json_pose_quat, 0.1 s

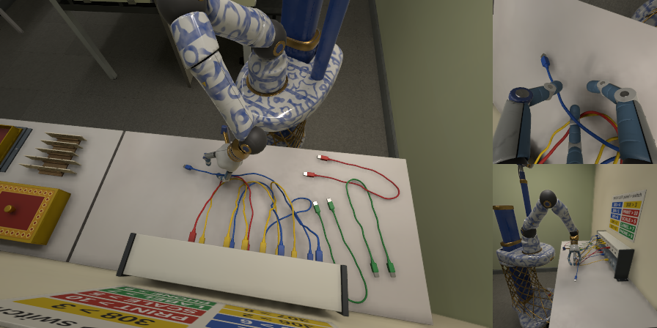R 436 32 853, 20 -49 -85, -32 79 -53, 44, tips 0 -30 146, 26 15 147, -26 15 146. Base. Camera 629 330 1566, -32 -28 -90, -56 83 -5
{"arm": {"position": [0.436, 0.032, 0.853], "rotation": [0.055, -0.186, 0.944, -0.268], "gripper": 0.044, "thumb": [0.000, -0.030, 0.146], "index": [0.026, 0.015, 0.147], "middle": [-0.026, 0.015, 0.146]}, "base": [0.000, 0.000, 0.000]}

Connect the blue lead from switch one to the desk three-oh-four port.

{"arm": {"position": [0.453, 0.023, 0.858], "rotation": [0.036, -0.168, 0.966, -0.191], "gripper": 0.036, "thumb": [0.000, -0.024, 0.146], "index": [0.020, 0.011, 0.147], "middle": [-0.021, 0.012, 0.146]}}
